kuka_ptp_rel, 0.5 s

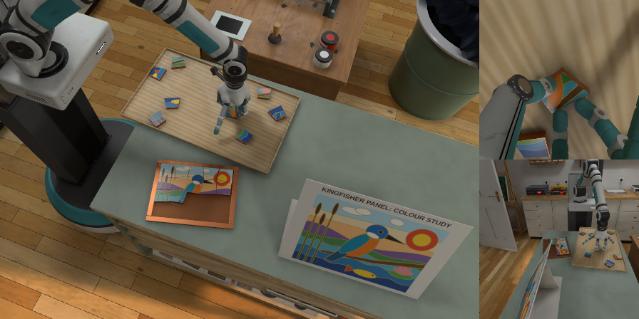R joints -17 45 92 0 43 7, 618 168 32, 0 0 -100, 99 17 0, 32, tips 0 -18 149, 112 -36 129, 14 24 148, -15 23 148, -112 -36 129. Torso joints 683. Base. Camera 842 -515 1113, -11 42 -90, 94 34 4

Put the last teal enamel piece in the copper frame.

PTP_REL {A1 5.23, A2 -4.35, A3 3.27, A4 -0.06, A5 1.16, A6 7.84}
GRIP(16.8)
